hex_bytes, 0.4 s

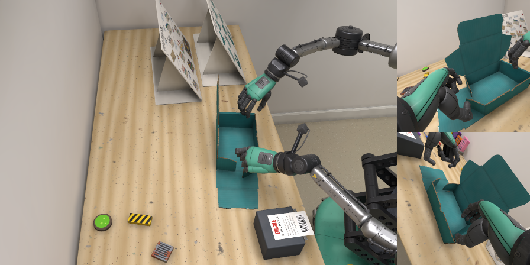R 211 881 933, -9 100 4, -81 -5 -58, 44, tips 15 18 125, 21 77 125, 4 77 125, -12 77 121, -27 79 109. L 182 888 720, -10 86 50, 96 21 -17, 29, tips 16 -15 109, 16 -76 108, 7 -44 75, -10 -40 66, -22 -39 59. Base. Camera 1001, 1 73 68, 100 -2 0

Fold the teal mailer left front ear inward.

8C5827884904882B289B28007EF8018007D88008007CE8018007F58008057E27FF81680E82C9A4633ADAB9D7F68067FD8007F27FD80080D8018017FD7FF80B800802800800800
